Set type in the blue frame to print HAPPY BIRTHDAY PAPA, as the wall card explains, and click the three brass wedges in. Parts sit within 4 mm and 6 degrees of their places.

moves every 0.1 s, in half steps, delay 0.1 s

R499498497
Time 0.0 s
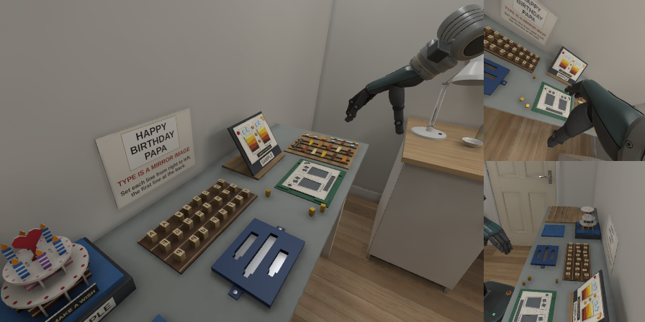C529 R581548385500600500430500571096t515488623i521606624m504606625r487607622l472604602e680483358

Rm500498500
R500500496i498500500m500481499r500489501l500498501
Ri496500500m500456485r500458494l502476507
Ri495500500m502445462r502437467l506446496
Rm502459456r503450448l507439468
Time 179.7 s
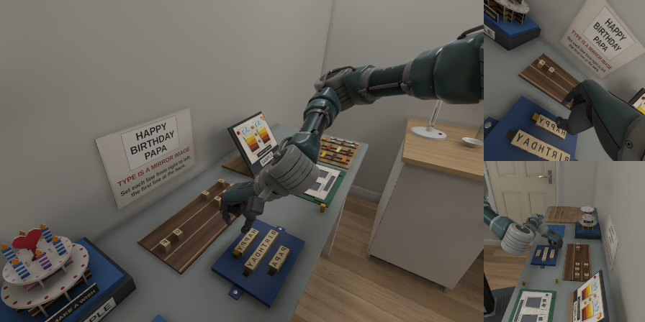C529 R501601359495600502417495556015t514526624i515568625m506543574r490540566l479539559e573530411

R560496616497496496500e628448540
R561500614497496496500e627446529
R557506608499496497500
R554508601499496497500
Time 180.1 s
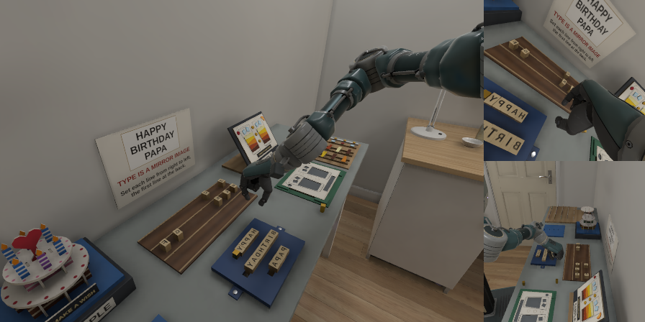C529 R514601384497600500415498553015t515526624i515568625m506543574r490540566l479539559e599519417

R545512588
R538514571499498497500
R527520549
R516522531
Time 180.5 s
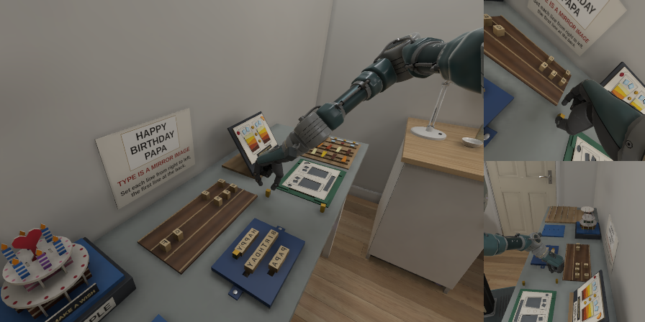C529 R523604402499600500414499551015t515526624i515568625m506543574r490540566l479539559e611514417

R509516513
hold
R502498496500500500500
R502498496
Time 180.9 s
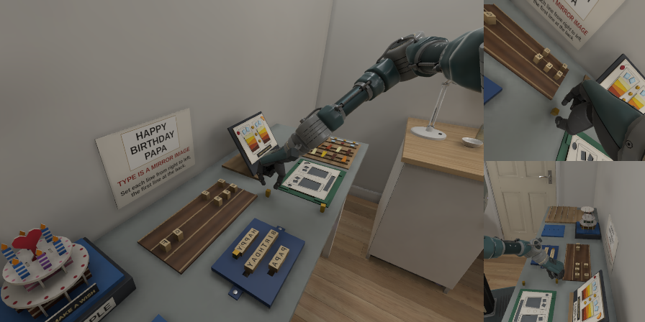C529 R524607405499600500414500551015t515526624i515568625m506543574r490540566l479539559e612514417

hold
hold
R497510496
R494522495
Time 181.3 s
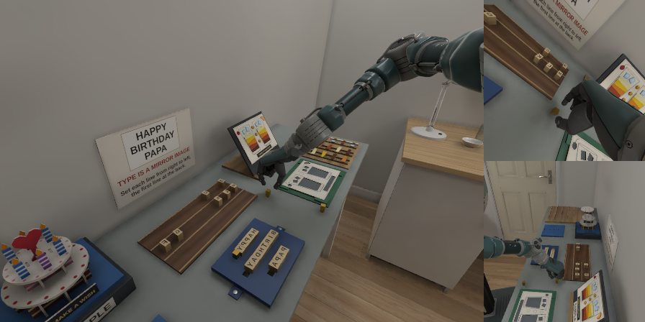C529 R524607405499600499414500551015t515526624i515568625m506543574r490540566l479539559e611515417

R496526495
R499522497
R501516498
R501510498
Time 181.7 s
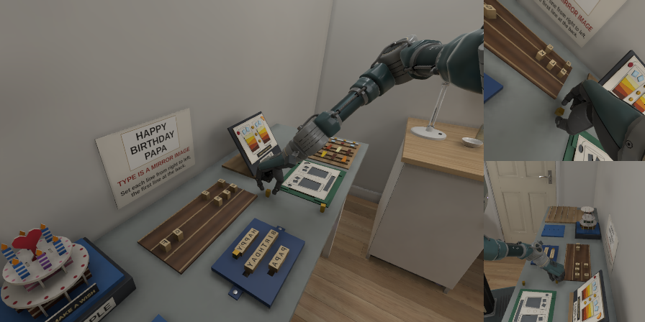C529 R523612404499600499414500551015t515526624i515568625m506543574r490540566l479539559e608517417

hold
hold
hold
Rt500504500i500496500
hold
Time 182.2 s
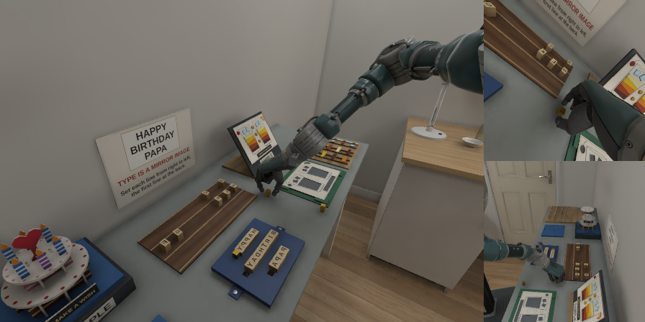C529 R523613404499600499414500551014t515527624i515567625m506543574r490540566l479539559e608517417

Ri500496500
Rt500503500i500496500
Rt500503500i500496500
Rt500503500i500495500
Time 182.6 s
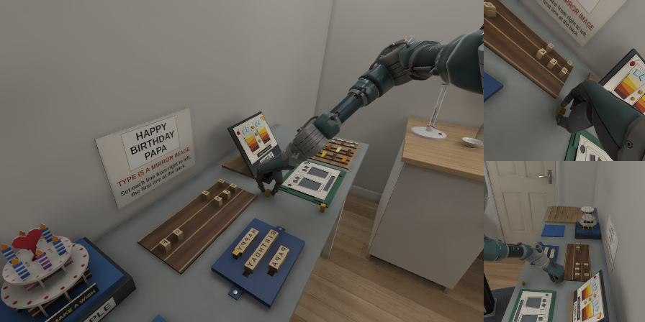C529 R523613404499600499414500551007t515531624i516562625m506543574r490540566l479539559e608517417

Rt500503500i500495500
Rt500503500i500495500
Rt500499500
Rt501503499i501496498
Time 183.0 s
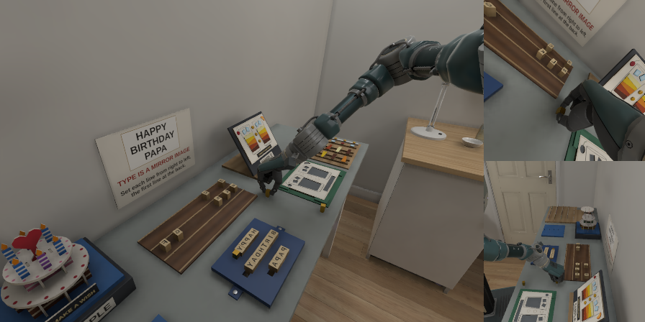C529 R523613404499600499414500551003t515533624i516558626m506543574r490540566l479539559e608517417

Rt501508498i502492497m500500497r500500498l500500498
Rt501512496i502491496r500500497l501500497
R502494496m500500497
R502482496t501511497i501490497m500500497r500500497l501501497
